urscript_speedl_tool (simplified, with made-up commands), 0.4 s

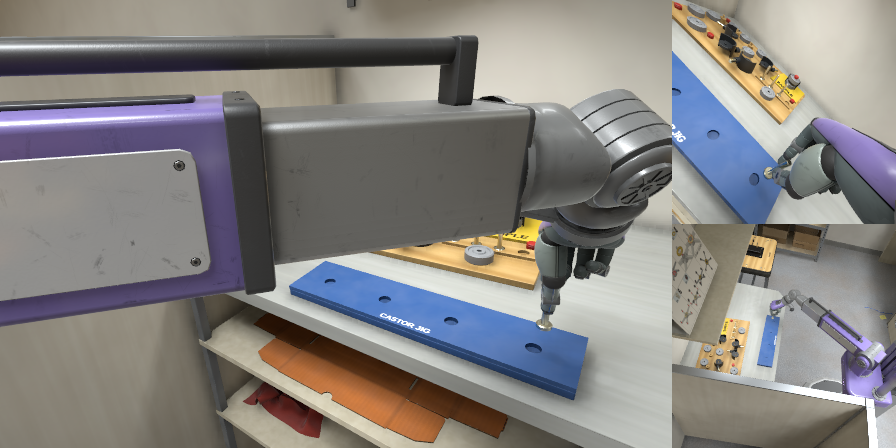R 230 276 394, 0 100 0, 44 0 90, 0, tips 15 42 122, 16 60 122, 7 34 73, -8 29 65, -17 31 58. Base. Camera 365, -3 39 92, 100 7 0

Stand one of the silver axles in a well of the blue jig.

speedl(in_tool([0.012, -0.012, 0.020, -0.18, -0.12, 0.00]), a=5)
rq_move(255)
set_thumb([0.000, 0.000, 0.000])
set_index([0.000, 0.000, 0.000])
set_middle([0.000, 0.000, 0.000])
set_ring([0.000, 0.000, 0.000])
set_little([0.000, 0.000, 0.000])
set_base([0.000, 0.000, 0.000])
